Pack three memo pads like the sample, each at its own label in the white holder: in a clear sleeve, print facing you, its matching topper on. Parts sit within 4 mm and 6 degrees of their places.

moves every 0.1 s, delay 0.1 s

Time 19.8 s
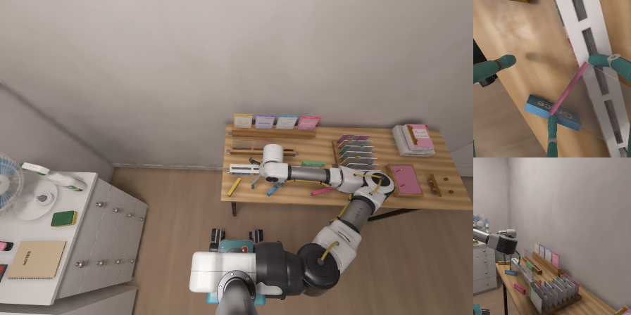C565 R531754337498600498582503557119t500436700i556532700m440535699e617676304

R498498499t500505500i492496500m509494501
R500491500i492496500
R501482501t500499500i501501500m504497500
R504473502t500496500i501503500m504500500
R505470503e508481497
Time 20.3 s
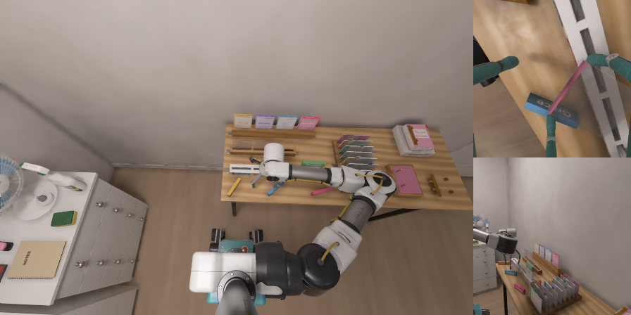C565 R532751337497600499582503557114t500438700i556531700m442531700e618675304

R507470504m504500500
R509470506
R511471507i497500500
R512472508
R514474510i496500500m504500500
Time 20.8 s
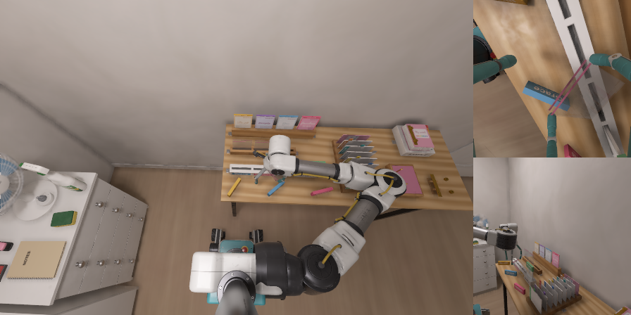C565 R535739339497600499582503557117t500436700i558533699m444532699e620668303

R515475510
R513474509i495499500
R509471506m504499500
R505469503
R502469501i495499501
